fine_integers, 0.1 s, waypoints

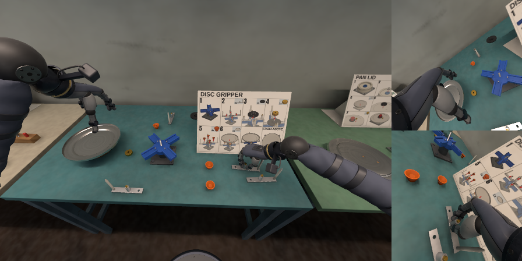R 462 -240 30, 0 1 -100, 74 67 0, 6, tips 16 37 124, 24 57 125, 7 58 125, -10 40 59, -21 40 54. L 506 277 282, 0 0 -100, -100 0 0, 96, tips 15 12 123, 23 -106 124, 6 -106 125, -10 -40 66, -21 -39 60. Base. Head -3 42. Camera 134 -4 548, 74 -4 -67, -5 -100 0
46230,-23998,2991,-12668,-28743,-89,572,1551,3669,12397,2402,5724,12533,676,5758,12513,-977,3990,5905,-2136,4011,5365,50584,27721,28179,22214,-22209,-5,9600,1507,1230,12298,2325,-10553,12429,594,-10617,12530,-1001,-4013,6647,-2102,-3869,5973,0,0,0,-495,7381

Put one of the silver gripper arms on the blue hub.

46236,-23995,4481,-12762,-28699,53,0,1639,4709,12067,2296,5253,12374,643,5339,12310,-978,4090,5749,-2130,4100,5204,50554,27734,28194,22217,-22205,-1,9600,1502,1198,12309,2312,-10565,12424,600,-10619,12530,-1013,-3945,6729,-2148,-3952,6020,0,0,0,-495,7381
